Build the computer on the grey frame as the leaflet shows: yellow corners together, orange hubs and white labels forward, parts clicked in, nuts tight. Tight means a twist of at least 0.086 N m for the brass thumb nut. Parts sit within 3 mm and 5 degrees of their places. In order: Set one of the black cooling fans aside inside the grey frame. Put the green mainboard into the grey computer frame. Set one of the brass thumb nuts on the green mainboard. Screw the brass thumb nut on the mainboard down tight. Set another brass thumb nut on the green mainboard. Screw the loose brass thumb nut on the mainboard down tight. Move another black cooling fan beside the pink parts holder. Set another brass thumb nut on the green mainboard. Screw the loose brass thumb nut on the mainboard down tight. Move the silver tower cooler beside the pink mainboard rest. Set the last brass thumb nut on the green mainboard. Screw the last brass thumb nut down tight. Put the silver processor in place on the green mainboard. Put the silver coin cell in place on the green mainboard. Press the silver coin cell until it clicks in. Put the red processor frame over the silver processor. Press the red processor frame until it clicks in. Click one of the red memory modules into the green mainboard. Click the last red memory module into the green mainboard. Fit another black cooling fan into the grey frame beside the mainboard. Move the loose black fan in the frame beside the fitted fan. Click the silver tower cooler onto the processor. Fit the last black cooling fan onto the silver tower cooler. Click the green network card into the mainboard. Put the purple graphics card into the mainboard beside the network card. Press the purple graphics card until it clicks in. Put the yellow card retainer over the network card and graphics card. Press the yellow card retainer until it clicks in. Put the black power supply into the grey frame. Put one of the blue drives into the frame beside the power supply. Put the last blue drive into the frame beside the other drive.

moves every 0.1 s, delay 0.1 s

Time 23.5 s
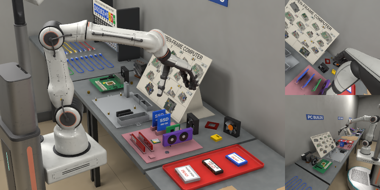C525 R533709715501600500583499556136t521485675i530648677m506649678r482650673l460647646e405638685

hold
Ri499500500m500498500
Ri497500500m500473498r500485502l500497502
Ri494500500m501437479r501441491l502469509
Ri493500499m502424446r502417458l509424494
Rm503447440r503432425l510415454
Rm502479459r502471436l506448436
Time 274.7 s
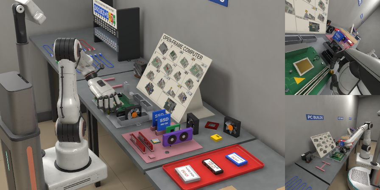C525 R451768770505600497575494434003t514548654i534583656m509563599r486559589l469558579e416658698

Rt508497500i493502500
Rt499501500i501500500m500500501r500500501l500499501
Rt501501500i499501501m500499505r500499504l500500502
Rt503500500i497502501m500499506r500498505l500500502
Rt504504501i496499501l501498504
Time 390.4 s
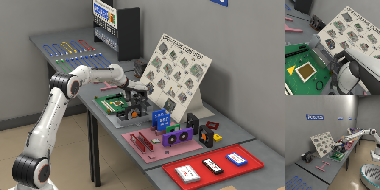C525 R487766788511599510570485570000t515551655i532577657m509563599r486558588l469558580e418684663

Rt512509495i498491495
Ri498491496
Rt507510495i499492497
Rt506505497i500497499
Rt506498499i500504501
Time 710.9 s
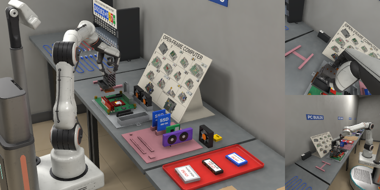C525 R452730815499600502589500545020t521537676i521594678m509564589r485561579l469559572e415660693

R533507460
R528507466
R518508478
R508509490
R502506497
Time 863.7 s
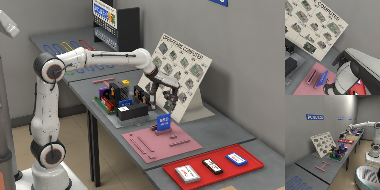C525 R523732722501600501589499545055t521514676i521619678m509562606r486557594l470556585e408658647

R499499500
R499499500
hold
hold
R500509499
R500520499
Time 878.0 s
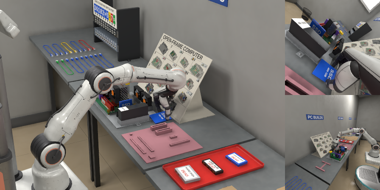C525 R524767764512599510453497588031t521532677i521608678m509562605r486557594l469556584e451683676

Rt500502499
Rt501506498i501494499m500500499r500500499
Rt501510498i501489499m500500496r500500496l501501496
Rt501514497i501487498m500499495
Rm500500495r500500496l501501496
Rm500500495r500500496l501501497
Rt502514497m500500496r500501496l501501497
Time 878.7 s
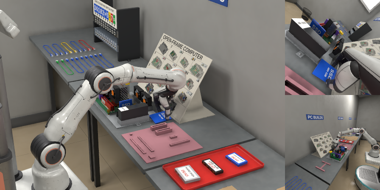C525 R524767764512599510453497588030t520533677i521607678m509561599r486557589l470557580e451683676

Rm500500496r500501496l500501497
Rm500500496r500501496l500501497
Rm500500496r500501496l500501497
Rm500500496r500501496l500501497
R499498499499500500500
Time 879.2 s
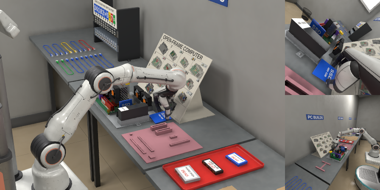C525 R524767764512599510453497588030t521533677i521607678m509561593r486558582l469559575e451683676

R499495500497500498500m500502498r499502498l500501498
R499491500494500496500
R499488500492500495500
R499488499491500495500t500507499i500494500m500501499r500502499
R499489499492500495500t499490503i499507502m500500503r500500502l501498503
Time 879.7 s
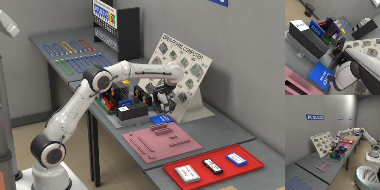C525 R524763763518598500453509588012t523546674i522596676m509563590r485560580l469560572e449682677

R499492499494500496500t499494503i499502502m500498516r500497514l501495512
Rt499498502i499499501l501496512
Rt500504500
Rt500506500i500495500
Rt500505500i500495500
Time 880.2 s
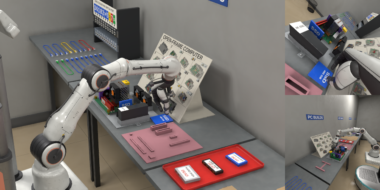C525 R524761763522597493454517587014t521543677i521596678m509561605r486557593l469555585e448682679

Ri500495500
Rt500504500i500494500
Rt500504500i501495500
Rt500504500i501494500
Rt500504500i501494500
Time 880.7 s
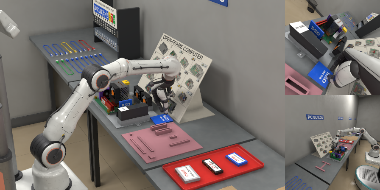C525 R524761763522597493454517587003t522550677i522588678m509561605r486557594l469555585e448682679

Rt499504500i500495500
Rt499504500i500494500
Rt500504500i500494500
Rt501505500i501494500
Rt500495500i500503500
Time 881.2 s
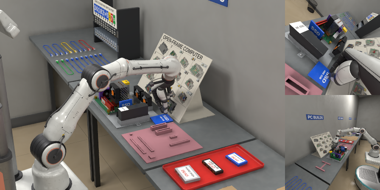C525 R524761763522597493454517587000t521556677i523578679m509561606r486557594l469555585e448682679

R499498497502500502500t500488500i499510500
R498498495505501504500t500483500i498515500
R498498493506501505500t500482500i499517500
R497498493506501505500t500482500i499518500
R497498493506501505500t500483500i500518500
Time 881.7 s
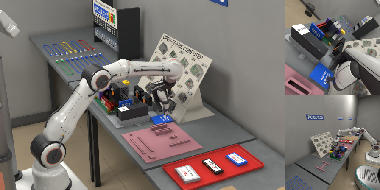C525 R523761761516599499454508588020t521537677i522595679m509562606r486557594l469555585e448681677

R497499493506500505500t500487500i500513500
R498501494505500504500
R497503495505501504500
R497503495504501504500
R497504494503500503500
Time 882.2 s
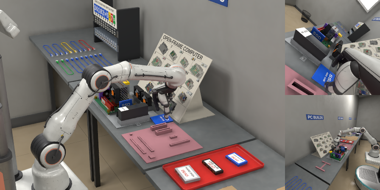C525 R521761759508599509455496589043t521522677i522611679m509562606r486557594l470555585e449680673

R497505495503500502500
R498504496502501502500
R499502497501500502500
hold
R499499499500500500500
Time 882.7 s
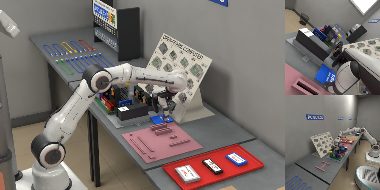C525 R520764758504599513455490589043t521522677i522611679m509562606r486557594l470555585e450679671

hold
R499499500
R499501500
R499502500
R499502499
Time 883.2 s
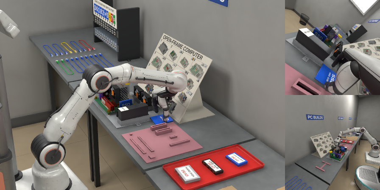C525 R520764758504599513455491589043t521522677i522611679m509562606r486557594l470555585e450679672

R499502499
R500502499
R500502499
R500502499
R499502499
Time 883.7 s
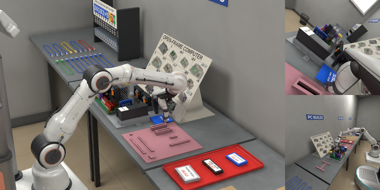C525 R520766758504599513455491589043t521522677i522611679m509562606r486557594l470555585e450680672

R499502499
R499502499
R500499499
hold
hold
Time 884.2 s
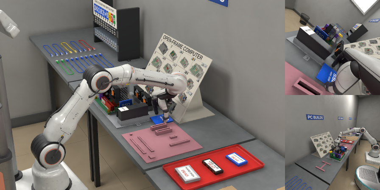C525 R520766758505599513455491589043t521522677i522611679m509562606r486557594l470555585e450680672

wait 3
R499499500
R498500501t501500499
R498500503
R498500504
R497499504
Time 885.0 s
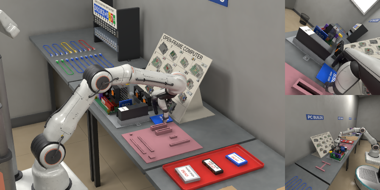C525 R519766758504599513455491589043t522522676i522611679m509562606r486557594l470555585e450680672

R497499504
R497499504t500500501
R497499504
R497499504
R497500504
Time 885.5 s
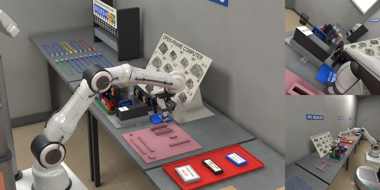C525 R518766761505599513455491589044t522521677i522611679m509562606r486557594l469555585e450680673

R497500504t500502500
R497499504
R498500504t500502500
R498500503
R497499503
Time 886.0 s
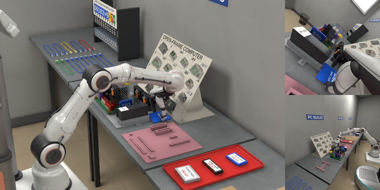C525 R517766764504599512455491589043t521521677i522611679m509562606r486557594l470555585e449680674

R498499502
Rt500502500
hold
hold
R499497499
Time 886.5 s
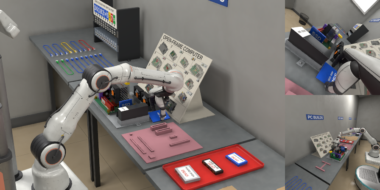C525 R516766765504599513455491589043t521522677i522611679m509562606r486557594l470555585e449680675

R500496499
R500495499
R500494499t500499500
R500494499
R500495499t500497500i500502500
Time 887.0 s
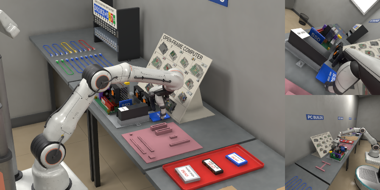C525 R517764765504599513455491589042t521523677i522611679m509562606r486557594l470555585e449680674

R503497500498500499500t500492500i500507500
R507499502496501499500t500492500i500507500
R509501504496501499500
R510501504496500499500
R508501503496500498500
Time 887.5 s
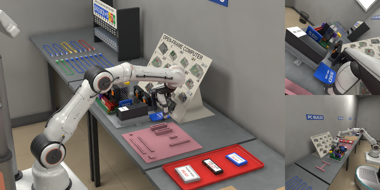C525 R520764766506600508456496590054t521514677i522618679m509562606r486557594l470555585e451682676

R506501502497500498500
R504499501498500499500
hold
hold
hold
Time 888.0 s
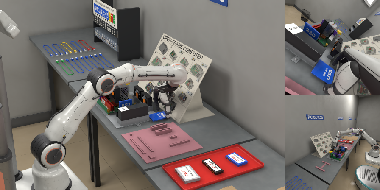C525 R523764767507600503456501590054t521514677i522618679m509562606r486557594l470555585e453686679

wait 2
R499500498
R499502498501500500500
R499503499501499501500
R499503499
R500503499
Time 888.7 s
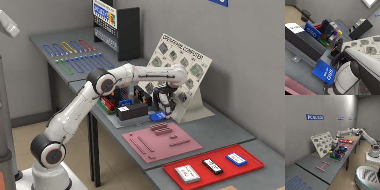C525 R522766766507600504455499589054t521514677i522618679m509562606r486557594l470555585e453686679

R500502498
R499503499
R499503499
R500503499
R500503499
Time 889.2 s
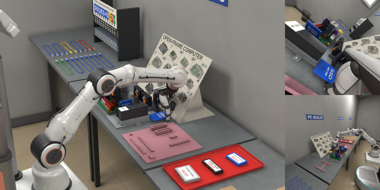C525 R522768766506600504455499589054t521514677i522618679m509562606r486557594l470555585e454686679

R500502499
R499499499
hold
Ri500501499
R500499499
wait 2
Rt500505500i500495501
Ri500494501
Rt500505500i500495500
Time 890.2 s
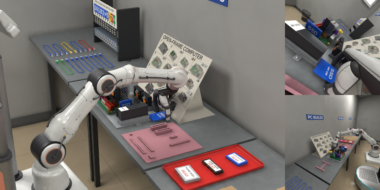C525 R522768766506600504455500589054t522514677i522618678m509562606r486557594l470555585e454687679

Rt500504500i500495500
Rt500504500i500495500
Rt500504500i500495500
Rt500504500i500495500
Rt500501500i500498500
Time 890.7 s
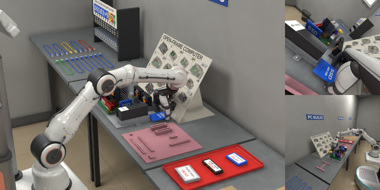C525 R522768766507600504455500589044t521520677i522609678m509562606r486557594l470555585e454687679

Rt500509499i500492499m500500497r500500498l501500498
Rt501516498i501485497m500499495r500500496l501501496
Rt501519498i502481497r500500496
Ri502482497m500500495r500500496l501501496
Rt501521497i502481497m500500495r500500496l501501496
Rm500500496r500501496
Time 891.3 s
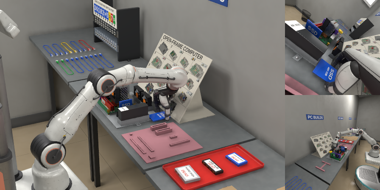C525 R522768766506600504455500589041t521521677i522607678m509561599r486557588l470557580e454687679

Rm500500496r500501496l500501497
Rm500500496r500501496l500501497
Ri502480497m500500496r500501496l500501497
R500497499m500501496r500501496l500501497
R500489498501501500500
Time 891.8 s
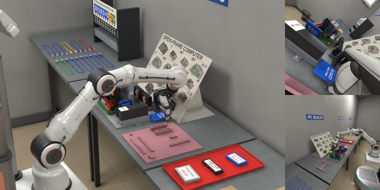C525 R522768766506600504455500589041t521522677i521607678m509561592r486559582l469558574e454687679

R502482494501505500500m500502498r499502498l500501498
R506479484500511500500
R509481476500517500500
R509484474500520500500
R507488474500521500500
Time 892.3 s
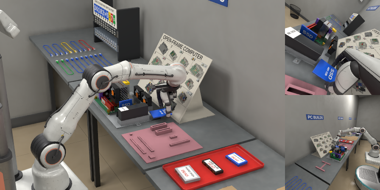C525 R526759759507600503473499596042t521522677i521607678m509563590r485560580l469560572e449680674

R503492477500520500500
R501494478500520499500
R499496479500520499500
R498498479500520499500
R498499480500519500500
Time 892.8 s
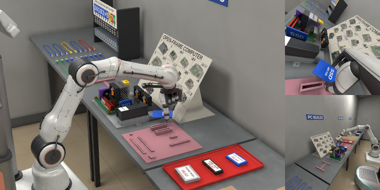C525 R527756746507600501513498599042t521522677i521607678m509563590r485560580l469560572e437669663

R498499480499520500500
R498499480499520499500
R497498480499520499500
R497499479499520500500
R497499480500520500500
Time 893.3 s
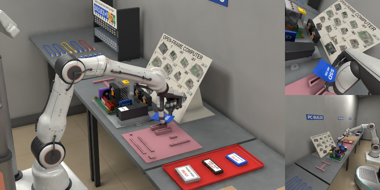C525 R526756735507600499550498587042t521522677i521607678m509563590r485560580l469560572e425663657

R498499480499520499500
R498498481499519499500
R498499481499520500500
R498500480499520500500
R498500481498519500500
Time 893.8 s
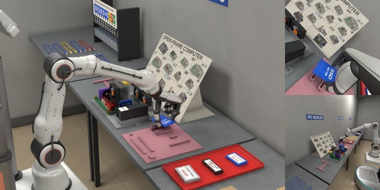C525 R526756725505600498579497561042t521522677i521607678m509563590r485560580l469560572e416660652

R498503484498515500500
R499508491499508500500
R500510497499503500500
R500506499
R499501499
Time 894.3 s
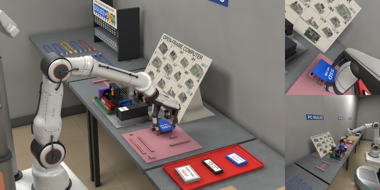C525 R525760719504600496589498545042t521522677i521607678m509563590r485560580l469560572e413659651

hold
hold
hold
R500501499499500500500
R500503499
R500503500
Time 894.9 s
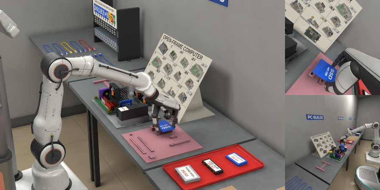C525 R525760719505600495589498546042t521522677i521607678m509563590r485560580l469560572e414659651

R500503499
R500503499
R500503499
R500502499
R500502499
